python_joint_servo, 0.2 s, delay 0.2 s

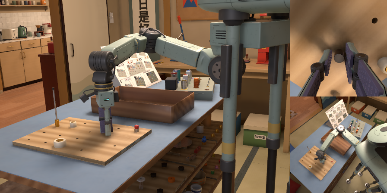R joints -12 107 -92 109 -75 83 52, 407 436 36, 0 0 -100, 92 -38 0, 24. Torso joints 618. Base. Camera -558 1004 439, 77 -59 -25, -62 -78 -4
arm.servo_j([-0.217, 1.859, -1.608, 1.896, -1.306, 1.450, 0.912])
arm.gripper.move(0.024)
torso.move(0.618)
base.move(0.000, 0.000, 0.000)

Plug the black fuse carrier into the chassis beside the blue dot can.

arm.gripper.move(0.000)
